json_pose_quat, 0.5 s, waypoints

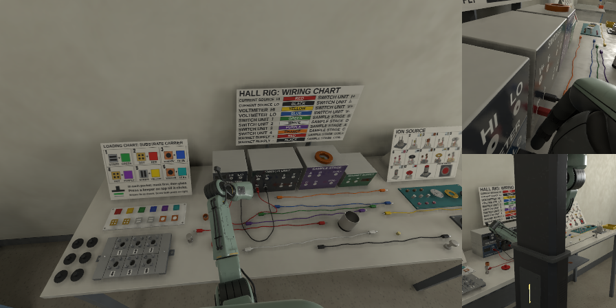R 126 661 70, -2 49 -87, 100 3 -1, 1, tips 21 42 148, 21 71 151, 8 54 76, -14 52 68. Base. Head 86 42. Camera 36 85 841, 5 74 -67, 100 -7 0
{"arm": {"position": [0.126, 0.661, 0.070], "rotation": [0.186, -0.674, -0.693, -0.176], "gripper": 0.001, "thumb": [0.021, 0.042, 0.148], "index": [0.021, 0.071, 0.151], "middle": [0.008, 0.054, 0.076], "ring": [-0.014, 0.052, 0.068]}, "base": [0.000, 0.000, 0.000], "head": [1.499, 0.732]}

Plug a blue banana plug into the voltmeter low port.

{"arm": {"position": [0.158, 0.627, 0.123], "rotation": [0.200, -0.612, -0.749, -0.156], "gripper": 0.010, "thumb": [0.020, 0.036, 0.148], "index": [0.020, 0.077, 0.150], "middle": [0.008, 0.053, 0.085], "ring": [-0.014, 0.049, 0.077]}, "base": [0.000, 0.000, -0.001]}
